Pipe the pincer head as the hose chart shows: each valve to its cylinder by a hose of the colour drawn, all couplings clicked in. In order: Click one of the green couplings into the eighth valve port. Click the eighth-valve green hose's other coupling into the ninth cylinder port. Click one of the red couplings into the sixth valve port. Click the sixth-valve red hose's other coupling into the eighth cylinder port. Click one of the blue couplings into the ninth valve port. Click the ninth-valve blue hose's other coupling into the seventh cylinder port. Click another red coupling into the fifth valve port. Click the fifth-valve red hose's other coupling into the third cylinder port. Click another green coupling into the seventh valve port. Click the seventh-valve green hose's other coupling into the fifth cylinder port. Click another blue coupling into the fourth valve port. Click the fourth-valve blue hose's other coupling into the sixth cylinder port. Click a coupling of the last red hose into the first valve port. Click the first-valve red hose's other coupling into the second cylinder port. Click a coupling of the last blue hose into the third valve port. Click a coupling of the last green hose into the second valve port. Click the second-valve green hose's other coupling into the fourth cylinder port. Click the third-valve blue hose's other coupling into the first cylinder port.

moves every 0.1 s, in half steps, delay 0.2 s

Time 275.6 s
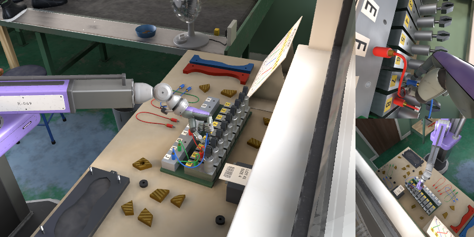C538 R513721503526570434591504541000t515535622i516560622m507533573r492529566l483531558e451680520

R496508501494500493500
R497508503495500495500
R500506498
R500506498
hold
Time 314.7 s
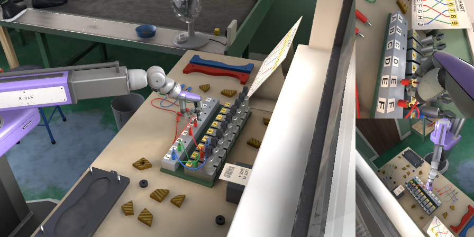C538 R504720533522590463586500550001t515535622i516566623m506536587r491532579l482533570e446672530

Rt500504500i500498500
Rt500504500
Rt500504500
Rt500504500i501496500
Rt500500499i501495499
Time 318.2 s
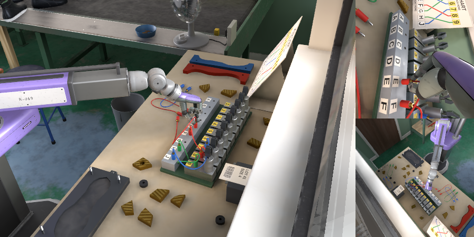C538 R504722533521591463586500550000t515539621i516560622m507534577r492530569l483530561e446674530

R497442503t500495500i499503500m500501505r500501504
R495418505r500501503l500501503
R496402507i500499500r500501502
R496384509
R496374511l501500501
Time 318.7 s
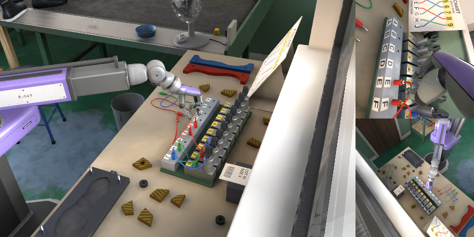C538 R504710534521591463586500550009t515528622i515567623m506536586r491531577l481532570e446661531

R499366513502500500500
R501366514504502501500
R508366515515508503500
R512370516528514506500
R513396513541520507500
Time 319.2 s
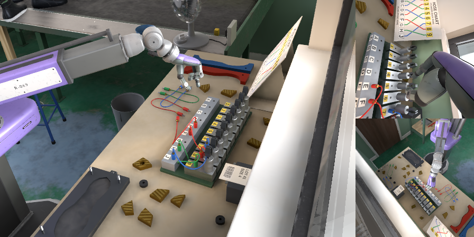C538 R504674538520592467587499549009t515527621i515567623m506536586r492531579l482532571e447633533

R511430512549524509500
R506468509552524511500
R497492507554524510500
R482512502554524510500
R469522499553526508500
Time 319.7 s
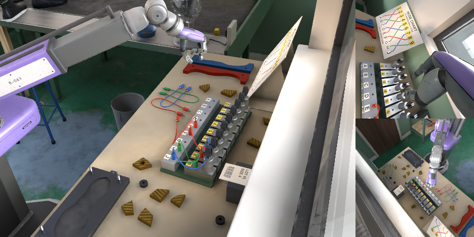C538 R506659543509600504595491528009t515527621i515567623m506536586r492531579l482532571e452620526

R457534500551526509500
R449548500552524511500
R442576499552524511500
R442600497549524509500
R449618500541520507500
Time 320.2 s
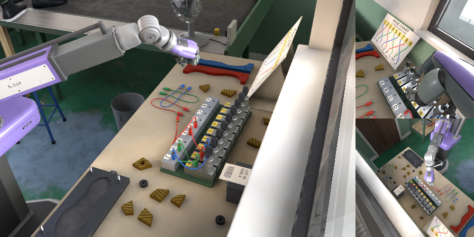C538 R497668544506591542600491505009t515527621i515567623m506536586r492531579l482532571e441636516

R459626501532514507500
R470630503526512504500
R478630503519510504500
R484622502513506503500
R490612502
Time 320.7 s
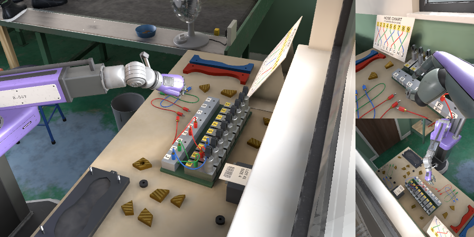C538 R487698546509574567599498488009t515527621i515567623m506536586r492531579l482532571e429668512

R492596502502502501500
R495582503
R497566503
R499552502
R498530499
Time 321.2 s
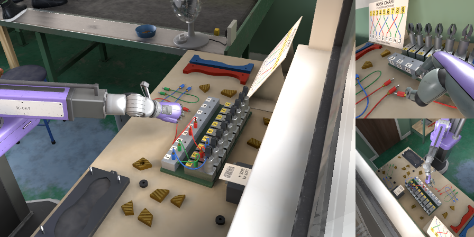C538 R485724547510570570599500486009t515527621i515567623m506536586r492531579l482532571e428688512

R498510499
hold
hold
R502512528498490492500
R508526554498484484500
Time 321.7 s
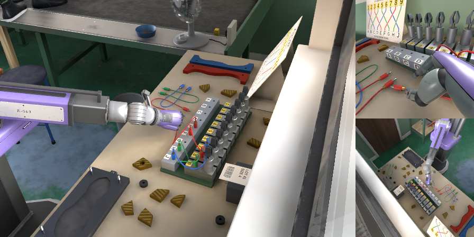C538 R485729547510571570599500486009t515527621i515567623m506536586r492531579l482532571e428692512

R507534556499486486500
R503530540i500497500
R500526525t500504501
R499522515t500503499i501495499r500500499
R497520507t499500500i500499500
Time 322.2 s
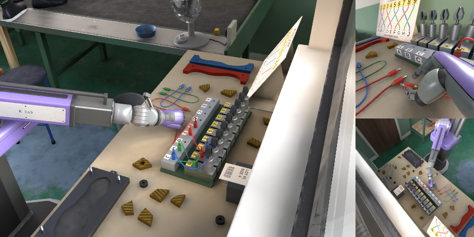C538 R487737558509571570600493494008t515528622i515565623m506536586r492531579l482532571e430700519

R498518500t499502500i500498500
R498514499t498501501i500501500
Ri500498500
R500510502498500500500t495501501i500495499
Rt494501501i500495499
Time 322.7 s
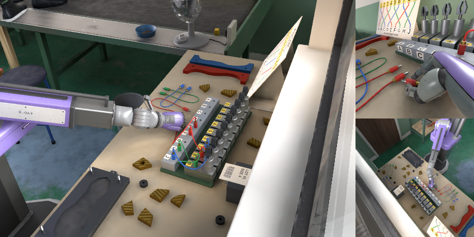C538 R486740558509570571600493494001t520534621i516563622m506536586r492531578l482532571e430702520

Rt494502501
Rt494502501
Rt494498500i499500500
Rt495504498i501494499m500500499r500500498l500500499
Rt496510496i502488497m500498496r500499496l501499496
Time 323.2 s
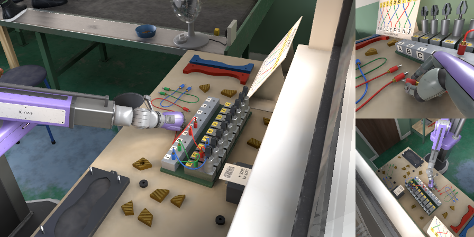C538 R487740558509570570600493494000t521535622i516562622m506536586r492531578l482532571e430702520

R500506502t496514495i502484496
R500488502t496514495i502484495m500498496r500499496l502499496
R500468502m501498496r500499496l502500496
R500440500494498499500t497512496i502487496m501499496r500499496l502500496
R501422498485496497500t498507498i501492498m500499496r500499496l501499496
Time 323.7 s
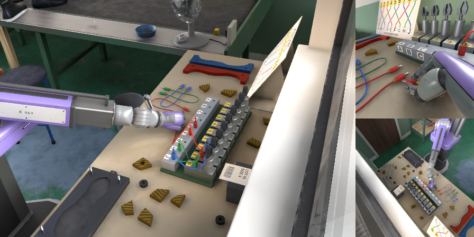C538 R487737559509571570600493494000t518536621i516560622m506534581r492530574l483531565e430700520

R505414497470490493500i501493498m500499496r500499496l500499496
R510418498458488489500t500509497i501492498m500499496r500499496
R508446498470490493500t501508497i501493498m500499496r500499496l500500497
R504476499487496497500t502507498i501494499m500500497r500500496
Rl501501500
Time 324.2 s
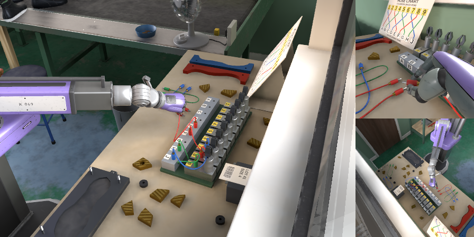C538 R489720558509585552599487503000t515535622i516560622m507532575r492529568l483530559e432681524

Rt501507498
hold
R498498499500500498500
R506480499483494496500
R518456498461488491500
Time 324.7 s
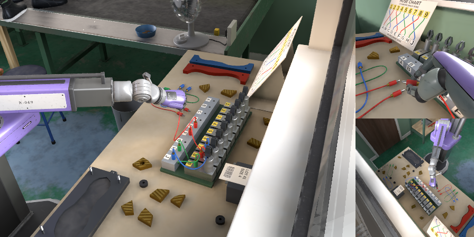C538 R489720558509585551599487504000t516535622i516560622m507532573r492529566l484531558e432680524

R530442497448486487500
R536444496443484486500
R543450492444484488500l500500501
R552454492444482488500t501509496i501493498m500500499r499501498
R559460490443484486500t501511496i501491498m500500498
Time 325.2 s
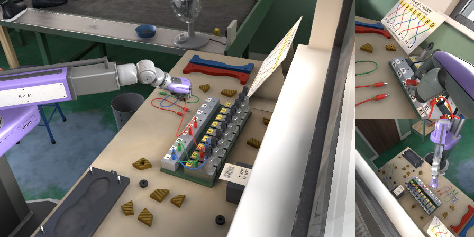C538 R497709556514598514596483522000t517535622i516560622m507532573r492529566l483531558e439665534

R567462489443484486500t501512495i501489497r500500497l501500500
R573472487443482486500t501513495i502487496m500500498l501500499
R576480484443482486500t501514495i502486496
R578498484443482486500t501515494i502485495
R580516483445484486500m500500499
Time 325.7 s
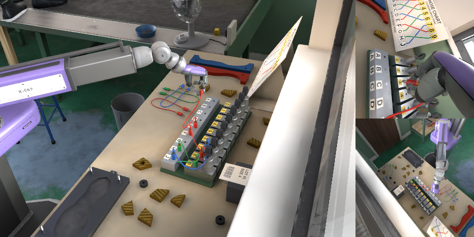C538 R517700551527590465589491545000t517536621i516560622m507532571r492529565l483531557e454658545

R573542485450486487500
R558564486457486490500
R540572489472490492500
R525568492
R511556495
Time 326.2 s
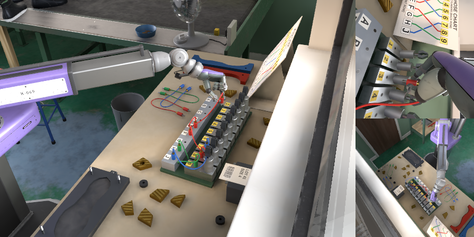C538 R532711547538571441583502556000t517536621i516560622m507533570r492529565l483531557e467671552

R503544497t501513495i502488497r499500498
R500526498t501509497i501492498m500500499
R497510497500500500500t501506498i501494499m500500501
R498500499r500501499l500500502
Rt500507498m500500502
